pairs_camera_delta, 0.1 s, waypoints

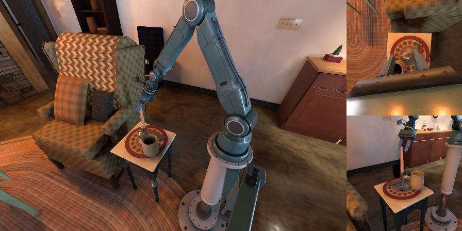R -187 -51 779, -49 61 62, 19 -62 76, 50. Camera 1377, 0 -77 -63

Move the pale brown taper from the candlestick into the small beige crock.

position x=-7 y=+23 z=+22 rotation rx=+0.0 ry=+0.2 rz=-0.1 grip=-9
